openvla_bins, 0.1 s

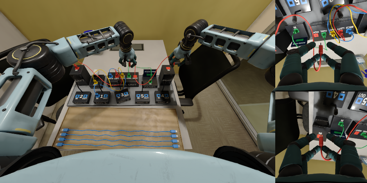R 237 -181 611, -1 31 95, -98 16 -7, 25, tips 19 -21 131, 19 21 131, -19 9 128, -19 -9 129. L -56 -181 617, 2 28 96, -99 -13 6, 26, tips 19 21 131, 19 -21 131, -19 -9 130, -19 8 130. Base. Head 0 57. Camera 686, 0 -54 -84

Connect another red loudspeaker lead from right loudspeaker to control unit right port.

128 127 135 133 131 133 59 128 128 128 128 128 128 128 128 128 128 128 128 133 133 142 134 125 123 60 128 128 128 128 128 128 128 128 128 128 128 128 128 128 128 128 128
